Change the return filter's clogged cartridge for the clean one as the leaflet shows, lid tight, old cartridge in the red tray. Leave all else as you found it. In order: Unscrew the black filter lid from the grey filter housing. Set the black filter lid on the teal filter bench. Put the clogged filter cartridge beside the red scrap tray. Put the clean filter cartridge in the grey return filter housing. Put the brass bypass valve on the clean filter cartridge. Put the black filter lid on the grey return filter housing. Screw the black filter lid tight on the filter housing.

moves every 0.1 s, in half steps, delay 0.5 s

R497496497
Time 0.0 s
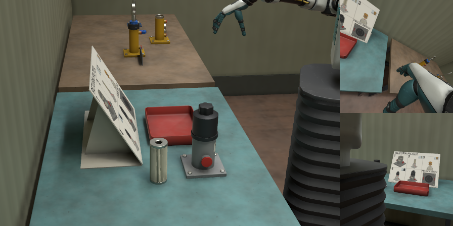C526 R565631712500600500404500526096t515488623i521606624m504606625r487607622l472604602e668600712

hold
Ri501500500r500489501l500498501
Ri502500500m501500500r500458494l502476507
Ri502500500m502500500r502437467l506446496
Rm502500500r503451448l507440468
Rl505463455
Rl501490466
Rl500500486
Rr500500498l500502495
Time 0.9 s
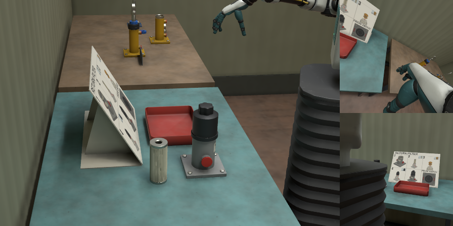C526 R565631712500600500404500526096t515488623i523605624m505606625r487575619l473588608e667601711

Rr500501496l500501497 B499502501
B497507502
Rr500500498 B494513504
Rr500500499 B491520506
B488527508
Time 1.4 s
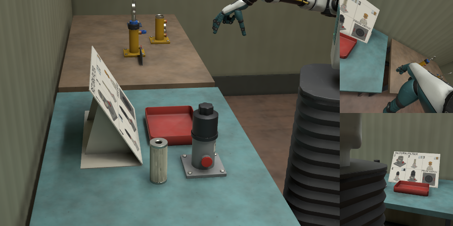C526 R565631712500600500404500526096t515488623i523606624m506606625r490540571l478538563e667601711

B485533510
B483538512
B481543514
B478548515
B476552517
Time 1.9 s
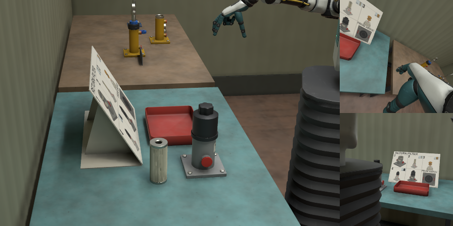C526 R564631705500600499403500525096t515488623i523606624m506606625r490540566l478539560e667601706

R500496494 B475554517
B474556518
B474558518
B473559519
B473559518
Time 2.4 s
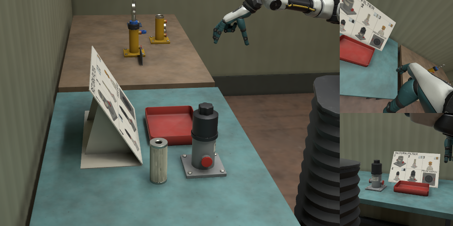C526 R563631676500600499402500520096t515488623i523606624m506606625r490540566l478539560e665601684

B474557518
B475555517
B476552517
B478549516
B480545514
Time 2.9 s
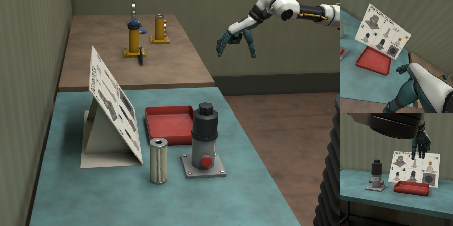C526 R563631638500600500401500514096t515488623i523606624m506606625r490540566l478539560e665600653

R498498499 B482541513
B484536511
B486529509
B489522507
B493516505
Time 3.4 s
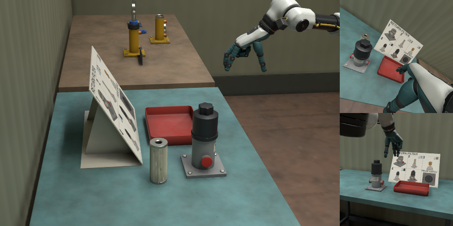C526 R565631602500600500400500508096t515488623i523606624m506606625r490540566l478539560e666600624

B496509503
hold
hold
hold
hold
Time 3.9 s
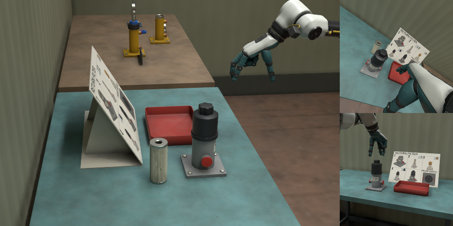C526 R568631582500600500400500504096t515488623i523606624m506606625r490540566l478539560e668600606

hold
hold
hold
hold
hold
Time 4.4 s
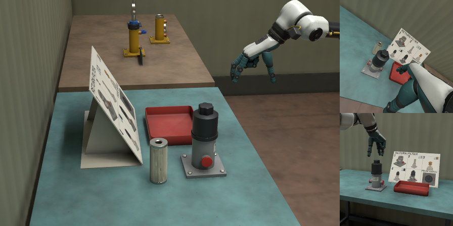C526 R568632581500600499400500504096t515488623i523606624m506606625r490540566l478539560e668600603

R498496499
R494494502501500502500
R490492507501500504500
R484492517503500503500
R478492523504502505500
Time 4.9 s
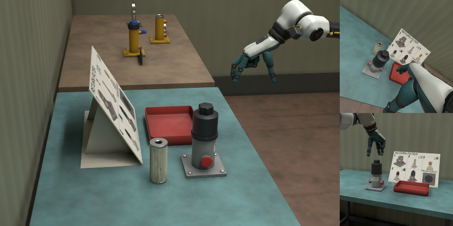C526 R568631581500600500400500504096t515488623i523606624m506606625r490540566l478539560e668600603

R470492527504502505500
R467492528504500505500
R464496527502498506500
R462498521502496506500
R458502514503494503500
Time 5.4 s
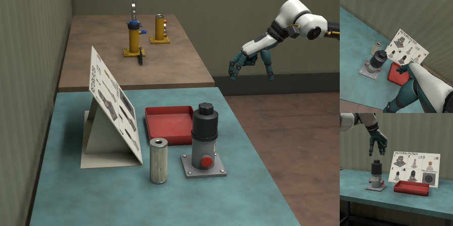C526 R566630583498600501400498504096t515488623i523606624m506606625r490540566l478539560e668602603

R454504501502492499500
R450506485499488498500
R446504472499484498500
R444502458499480496500
R445498445499476496500
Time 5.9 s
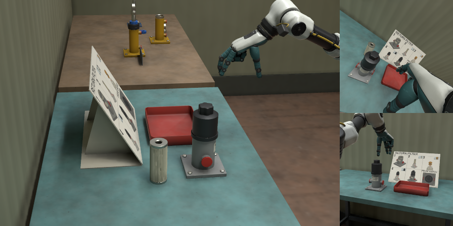C526 R559630590494600502400494503096t515488623i523606624m506606625r490540566l478539560e659617596

R448494434499474496500
R450488427499472496500
R455484423501472496500
R459480424501472498500
R467480430501474498500
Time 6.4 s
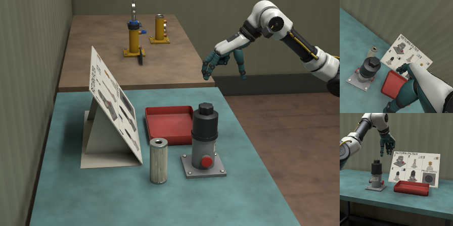C526 R545632585496600500401496490096t515488623i523606624m506606625r490540566l478539560e638629579

R476478438501478498500
R484480451502482499500
R490484465500488500500
R494490481500494500500
hold
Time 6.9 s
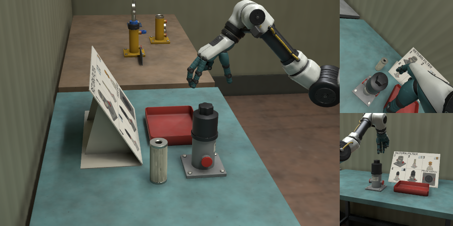C526 R534630570499600499405499469096t515488623i523606624m506606625r490540566l478539560e618628561

R501496496
hold
hold
hold
hold
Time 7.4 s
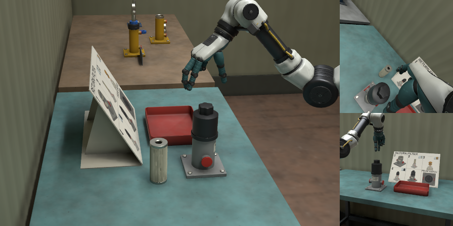C526 R529626559500600500410500457096t515488623i523606624m506606625r490540566l478539560e611625553

R505494496
hold
R505494496
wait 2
R501496498500504500500t500501500i500499500m500499500
R501502498500524500500t500512501i500485501m500488500
R501510498500548500500
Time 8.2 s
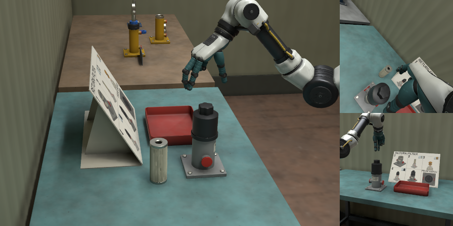C526 R530626559500600500410500457096t515488623i523606624m506606625r490540566l478539560e611625553

R503518497500568500500t500514501i501487500m500488500
R503522497501576502500t500511500i501496500m500488500
R504522499502580501500t500505500i500495500m500489500
R502522499502582499500t500505500i500495500m500495500
R502522499502584499500t500504500i500498500
R502522499502584499500t501513499i500495500m500496499r500500498l501500498
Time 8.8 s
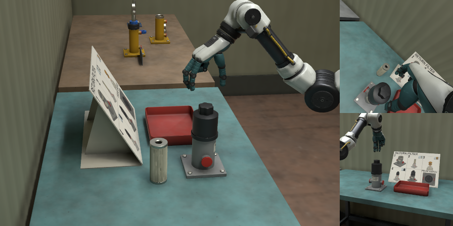C526 R530628559500600499403500476079t515499624i523591625m506595625r490540566l478539560e612628550

R504522499502582499500t500502500i500498500m500498500r500500499l501500499
R504522499502582499500t500509500i499494500m500494500r500500498l500500498
R504522499502582499500t499495500i500501500m500501500r500500501l500500501
R502520499502582499500t500496500m500502500
R502522499500582500500
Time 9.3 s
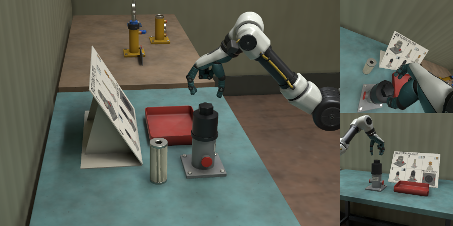C526 R530634559500600499409500542060t515510624i524585625m506585625r490540566l478539560e612634535

R502522501500584500500
R504522499500582500500t500499500
R502520499502580499500t500506500i500494500m500494500
R504516499502570499500t500512500i500488500m500488500
R504512501500556500500t500512500i500488500m500488500
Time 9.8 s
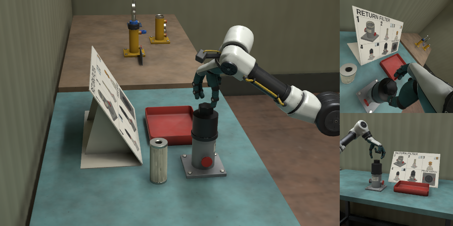C526 R530639560500600500450500586055t515513624i524582625m506582625r490540566l479539559e610633524

R504506499500532500500t500511500i500488500m500488500
R504502499500514500500t501505499i499498499m500498499
Rt504520495i498493498m500493497r500500497l500500498
Rt505533489i498487496m499487494
Rt506535489i498484496m499485495r500500497l501500497
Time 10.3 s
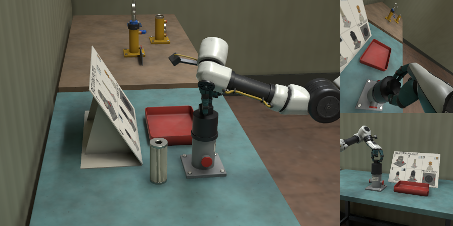C526 R531646560500600500518500598042t515518625i524575625m506575625r490540566l479539560e602622521

R502500499500494500500t506536488i498481495m499483494r500500497
R502500499500486500500r500500497l501501497
R502500499500474500500m500483494r500500497
R502500499500464500500r500500497l500500498
R500500500500452500500l500500498
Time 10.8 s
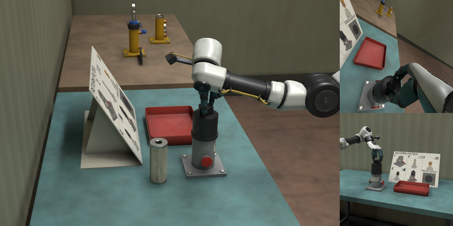C526 R531646560500600500528500596038t514520624i524573625m506573625r490540563l479539558e600618522

R498500501500438500500t501536488r500501497l500500498
R496500499500420500500
R496500499500400500500t496536488m501487495l500501498
R496500499501388502500r499501499
R495500497501382502500
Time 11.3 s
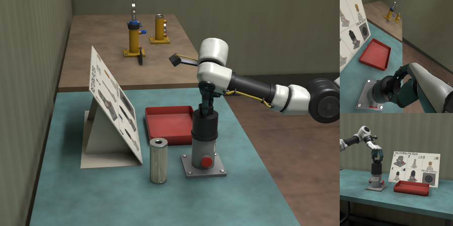C526 R531646560500600500515500599037t518520624i524573625m505571625r490540560l479540554e602622521

R497500497502380501500
R498500499502380501500i497483496m500484495r500502499l500501500
R499500498501382502500
R499500496500382500500
R499500496500382500500
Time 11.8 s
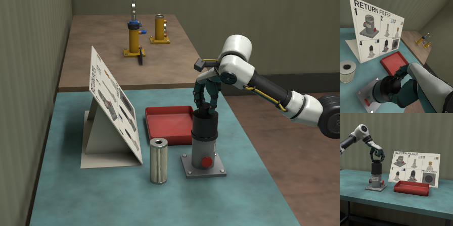C526 R531646560500600499443501582037t515520624i524572625m506572625r490542556l478541551e611635524

R499500496499382502500
R499500496499382502500t505536488
R499500496499382502500
R498500494498388501500
R500500494498398501500
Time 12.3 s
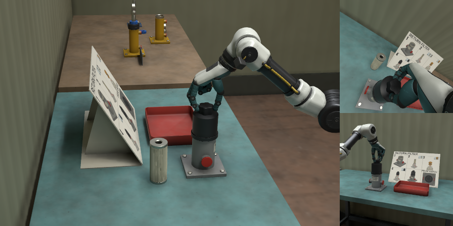C526 R530646560501600500401501511037t513520624i524572625m506572625r490543556l478542551e619639542

R500500494499408502500
R500500494499420502500
R500500494499432502500t502531491i498485496m500487496
R502500493501454502500t500513498i499493499m500494499
R503500495501478502500t500499500i500501500m500501500
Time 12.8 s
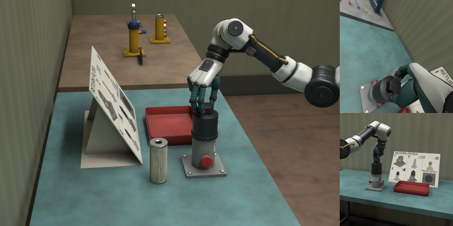C526 R530646560501600500439501420037t515519624i524572625m506571625r490543556l478542551e613626555

R503500497501500502500t500498500i500503500m500503500
R504500499501514502500t500496500i500505500m500505500
R504500499501534502500t499492500i500510500m500511500r500498504l501498502
R504496499501554502500i500507500m500508500l500499503
R504496499501574502500t500497500m500504500r500498507l501498506
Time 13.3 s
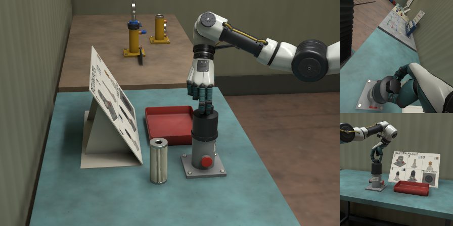C526 R530646560501600500488500401039t516518625i524572625m506571625r490543556l478542551e600606552

R503496497501592502500t500501500r500500504l500499504
R503498497500604500500r500500504l500500502
R503498495498614501500l500500502
R500496494499620502500t500501500r500500502l501499502
R501496496501624502500l501499502
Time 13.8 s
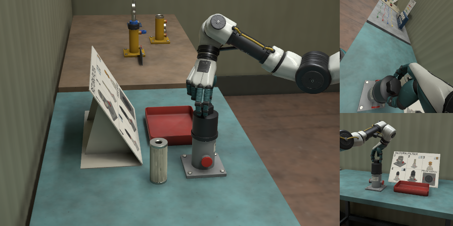C526 R530646560500600501463501407058t515510625i524582625m506582625r490541559l478540554e605615554

R501496496500624500500r500499501
R501498498500624500500r500499501l500500501
R501498498502624499500
R501498498501624498500
R501496496501626498500
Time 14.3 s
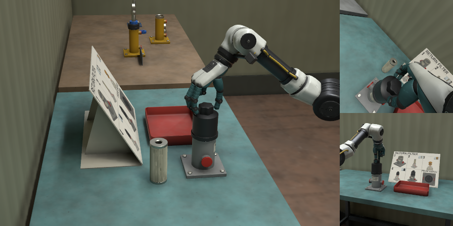C526 R530646560500600500404500472056t515511625i524582625m506582625r490541565l479539558e619635552

R501496498501626498500
R503496495503624497500
R503496497503618497500
R501496496501610498500t500503500i500496500m500497500
R502494499502582499500t500512500i500488500m500488500
